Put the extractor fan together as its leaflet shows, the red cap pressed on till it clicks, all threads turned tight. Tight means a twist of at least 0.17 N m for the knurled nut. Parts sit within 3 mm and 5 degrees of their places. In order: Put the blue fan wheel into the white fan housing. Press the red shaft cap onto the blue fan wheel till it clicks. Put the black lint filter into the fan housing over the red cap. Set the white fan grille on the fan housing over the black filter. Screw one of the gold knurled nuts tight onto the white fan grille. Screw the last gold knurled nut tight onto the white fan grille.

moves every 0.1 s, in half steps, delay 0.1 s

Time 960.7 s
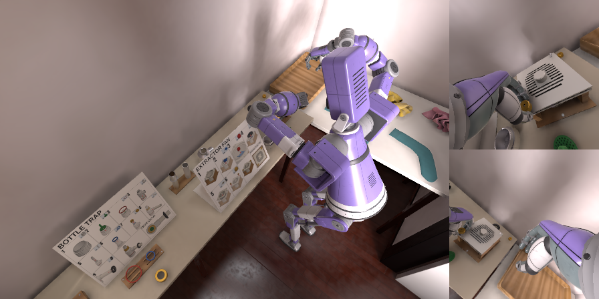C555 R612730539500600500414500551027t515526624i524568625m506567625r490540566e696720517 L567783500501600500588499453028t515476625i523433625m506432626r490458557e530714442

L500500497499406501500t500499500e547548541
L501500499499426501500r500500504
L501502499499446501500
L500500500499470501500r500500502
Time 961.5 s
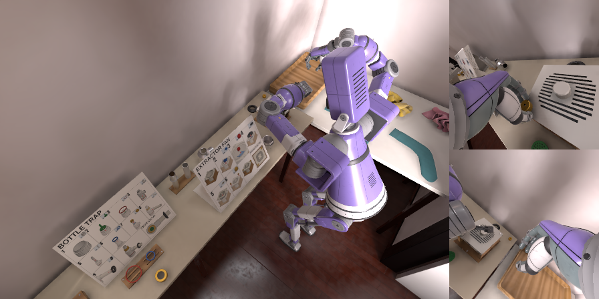C555 R612730539500600500414500551027t515526624i524568625m506567625r490540566e696720517 L567783500500600500598500521028t515475625i523432625m506432626r490460566e542723452

Lt500496500i500502500m500504500
Lt500494500i500504500m500506500
Li500504500m500506500
Lt500500499i500505500m500506499
Lt500500499i500505500m500501499
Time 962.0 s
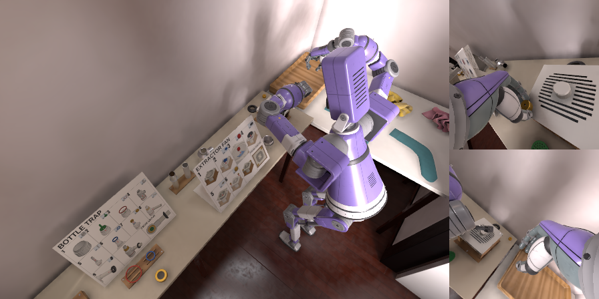C555 R612730539500600500414500551027t515526624i524568625m506567625r490540566e696720517 L567783500500600500598500521021t515472625i523435625m506436626r490460566e542723452

Lt500495499i500501500m500502499
Lt501488498i500501499m500504498r500500499
Lt501484496i499503498m500507497r500500497
L500500500500504500500t501487497m500506498
L499500501500520500500t501489497r500500497
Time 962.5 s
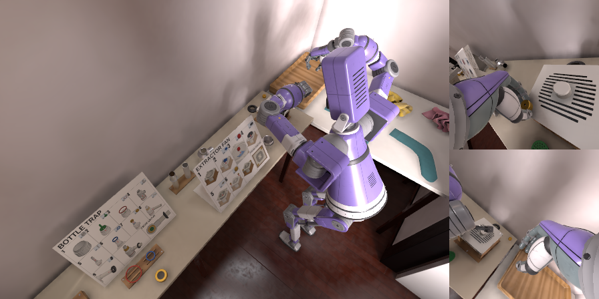C555 R612730539500600500414500551027t515526624i524568625m506567625r490540566e696720517 L567783500500600500598500521018t515470625i524437625m506438625r490460565e542723452

L499500501501542501500i499505499r500500497
L499500501501566501500t501488497e474454478
L499500501500582500500t501487497m499507498r500500497
L499500501500592500500t501485496i500506498m499507497
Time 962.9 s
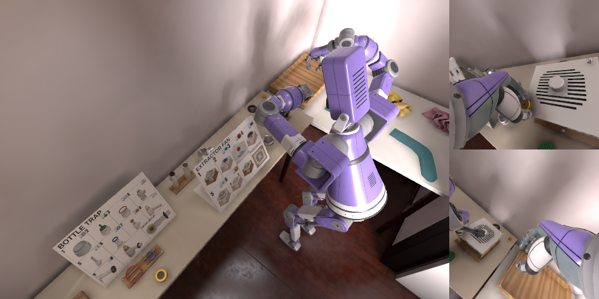C555 R612730539500600500414500551027t515526624i524568625m506567625r490540566e696720517 L567783500500600500600500494018t515471624i523437625m507438625r490460561e539719450

L499500501500600500500t501484495r500499497
L499500501500602500500m500507497
L501500501500602500500r500499498
L501500501500604497500r500499498e441490425
